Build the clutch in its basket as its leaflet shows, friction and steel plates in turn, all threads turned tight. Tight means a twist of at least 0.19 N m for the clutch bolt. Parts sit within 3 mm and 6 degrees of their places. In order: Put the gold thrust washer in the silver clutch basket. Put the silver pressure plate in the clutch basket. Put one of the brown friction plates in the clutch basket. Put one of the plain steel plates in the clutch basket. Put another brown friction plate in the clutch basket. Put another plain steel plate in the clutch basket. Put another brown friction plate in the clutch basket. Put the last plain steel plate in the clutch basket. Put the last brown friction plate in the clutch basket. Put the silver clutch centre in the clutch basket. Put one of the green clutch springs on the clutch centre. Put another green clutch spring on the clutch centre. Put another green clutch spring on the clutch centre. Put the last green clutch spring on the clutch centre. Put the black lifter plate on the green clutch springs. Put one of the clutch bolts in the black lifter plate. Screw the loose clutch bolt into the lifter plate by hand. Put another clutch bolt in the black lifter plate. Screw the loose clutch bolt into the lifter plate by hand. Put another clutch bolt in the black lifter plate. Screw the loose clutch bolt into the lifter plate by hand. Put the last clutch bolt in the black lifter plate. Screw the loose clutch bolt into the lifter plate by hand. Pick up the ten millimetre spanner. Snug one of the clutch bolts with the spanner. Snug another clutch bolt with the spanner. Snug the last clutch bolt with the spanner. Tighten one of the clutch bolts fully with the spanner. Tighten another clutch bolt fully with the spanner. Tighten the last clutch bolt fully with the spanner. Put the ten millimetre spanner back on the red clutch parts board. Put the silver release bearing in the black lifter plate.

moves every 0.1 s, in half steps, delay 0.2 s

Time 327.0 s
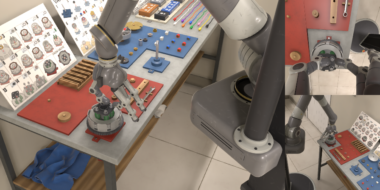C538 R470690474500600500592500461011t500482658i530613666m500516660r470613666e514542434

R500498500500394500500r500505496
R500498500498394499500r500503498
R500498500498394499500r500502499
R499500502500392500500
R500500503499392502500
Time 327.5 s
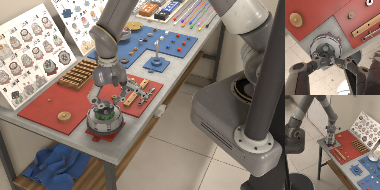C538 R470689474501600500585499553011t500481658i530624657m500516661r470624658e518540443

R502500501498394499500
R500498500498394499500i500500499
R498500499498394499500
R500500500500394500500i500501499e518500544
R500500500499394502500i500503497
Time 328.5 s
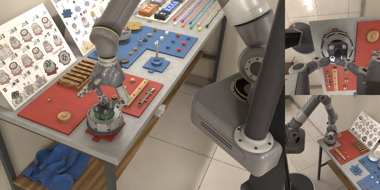C538 R470689475500600500411500546011t500481658i530621660m500516661r470625657e526539464

R500500500498394499500i500501499
R500500500500394500500
R501500498500394500500
R501500498500394500500
R500500500500394500500
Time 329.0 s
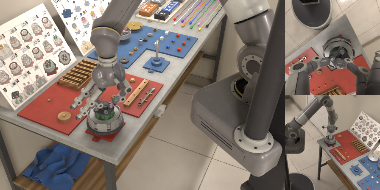C538 R470689474500600500416500446011t500481658i530625657m500516661r470625657e530542474

R502502501498394499500
R502502501500394500500
R500502500500396500500
R501502498500398500500
R500500500500398500500
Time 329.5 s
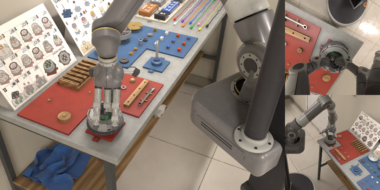C538 R470689474500600500504500400011t500481658i530625657m500516661r470625657e534545483

R500500500500400500500t500503500m500497500
R502500501500416500500t500505500m500494500
R502500501500438500500t500505500
R500500500500464500500t500505500m500494500
Rt500504500m500498500
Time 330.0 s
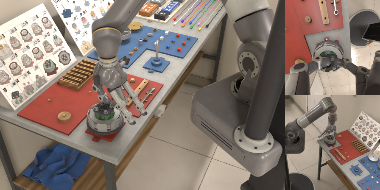C538 R470689474500600500581500441005t500484658i530625657m500513661r470625657e537549491

Rt500505496i500498502m500490494r500499501
Rt500512491i500495504m500478485r500495504
R500502500500502500500t500519485i500493506m500468474r500492507
R500500500500520500500i500493506r500492507
R500500500500544500500t500521485i500492506m500466474r500492506
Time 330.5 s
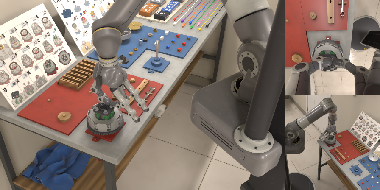C538 R470689475500600500586500450002t500486658i530621660m500512661r470622660e537550492

R501500498500568500500i500492506r500492506e486482468
R500500500500590500500i500492506r500492505
R498502499500602500500i500492505r500492505
R498502499500606500500
R498502499500606500500i500497502r500493504
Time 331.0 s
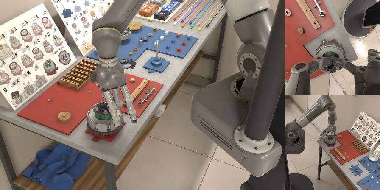C538 R470689474500600500542500409002t500486659i530611668m500511661r470609669e535546486

R498502499500606500500i500495502r500494504
R500502500500608500500
R499502502500608500500
R500502500500606500500i500495503r500500499
R500502500500606500500i500493503r500502499
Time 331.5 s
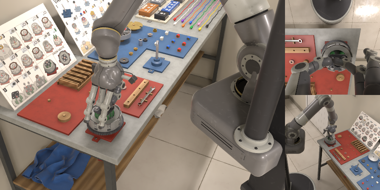C538 R470689474500600500442500418002t500486659i530601673m500511661r470601674e531543477

R500502500500606500500i500494503r500501499
R500502500500606500500i500497501r500498501
R500502500500608500500i500499500r500499500
R500502500500608500500r500498501
R500502500500606500500
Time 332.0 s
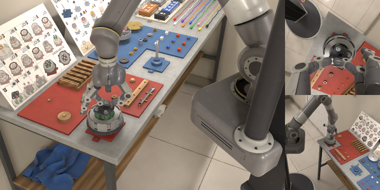C538 R470689475500600500400500509002t500486659i530595676m500511661r470600674e527540467

R502502501501606498500r500497501
R502502501501606498500
R500500500502606501500
R501502498502606501500r500497501
R501502498500608500500
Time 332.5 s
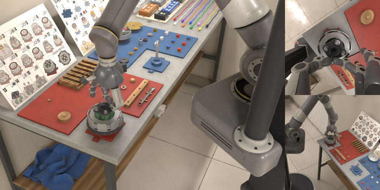C538 R470689475501600500458500591001t500486659i530594676m500511661r470597675e523539457

R501502498500608500500
R501502498501606498500
R501502498501606498500
R501502498500606500500
R501502498502606501500
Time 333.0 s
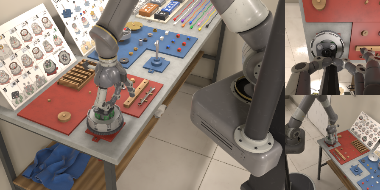C538 R470689475500600500558500582001t500486659i530594676m500511661r470595676e519539447

R501502498501606498500
R500502500501606498500
R500502500500606500500t500519486m500469476
R500502500500590500500t500509495m500484491
R500502500501568498500t500499500m500499500
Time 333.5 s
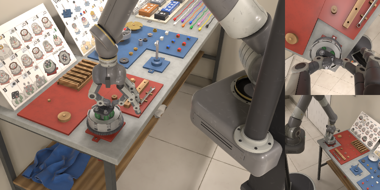C538 R470689475500600500600500491001t500486659i530594676m500511661r470595676e515542435

R498502499501540498500t500498500m500502500
Rt500497500m500503500
Rt500495500m500505500
R502500501i500511494m500506500r500511494
Rt500498499i500520489m500503499r500519489
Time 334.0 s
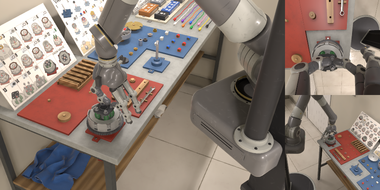C538 R470690474501600500586499449005t500484659i530594676m500513661r470595676e512544428

Rr500520488
R500500500500494500500i500514491r500518488
R500498500500472500500i500512491r500513491
R502498501500446500500i500510492
R502498501500420500500i500507494r500504496
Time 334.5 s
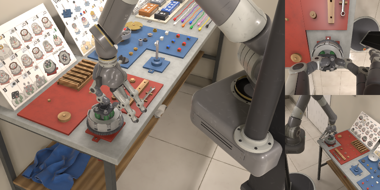C538 R470690474501600500589499454011t500481658i530615664m500516661r470618662e512544429

R502498501500400500500i500504497
R500498500499394502500
R500498500497394500500
R500500503498392499500
R499500502500392500500r500501500
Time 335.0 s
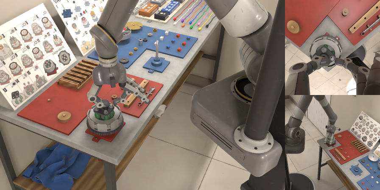C538 R470689474500600500592500538011t500481658i530625657m500516661r470624657e516541438

R500500500500394500500
R500498500500394500500
R500498500498394499500
R500500500498394499500
R500500500498394499500
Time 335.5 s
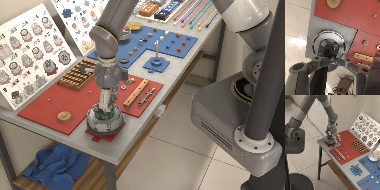C538 R470689475500600501512499599011t500481658i530625657m500516661r470625657e520539448

R500500500498394499500
R500500500497394500500
R500500500499394502500
R500500500500394500500
R500500500498394499500
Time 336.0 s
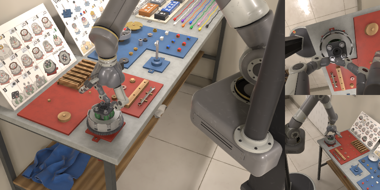C538 R470689475500600500420500560011t500481658i530625657m500516661r470625657e524539459

R500500500498394499500
R500500500500394500500
R501500498500394500500
R501500498500394500500
R500500500498394499500
